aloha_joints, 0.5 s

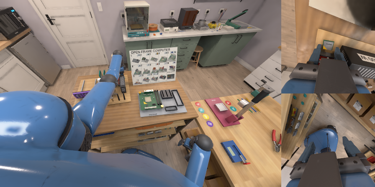R joints 6 -20 132 0 -112 9, 300 -240 761, 0 0 -100, -26 -97 0, 94. L joints 20 63 32 0 -95 -73, 698 437 886, -1 0 -100, -81 -59 1, 47. Torso joints 590. Base. Head 20 52. Camera 101 26 1509, 58 21 -79, 34 -94 0
[0.344, 1.093, 0.562, -0.002, -1.661, -1.281, 0.50, 0.107, -0.343, 2.297, -0.003, -1.954, 0.157, 1.00, 0.590, 0.000, 0.000, 0.000, 0.349, 0.909]

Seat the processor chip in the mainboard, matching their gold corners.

[0.344, 1.105, 0.490, -0.002, -1.599, -1.281, 0.07, 0.107, -0.342, 2.296, -0.003, -1.954, 0.157, 1.00, 0.590, 0.000, 0.000, 0.000, 0.347, 0.909]
